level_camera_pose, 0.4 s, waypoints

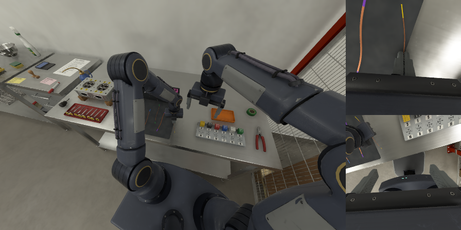R 125 386 311, 0 100 0, 91 0 -42, 110. L 7 670 441, 0 100 0, 100 0 -2, 1. Camera 1546, 0 80 60, 100 0 0
R531597328500600500591500458110 L502667360500600500600500498001

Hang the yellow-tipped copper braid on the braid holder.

L502657360500600500600500510003
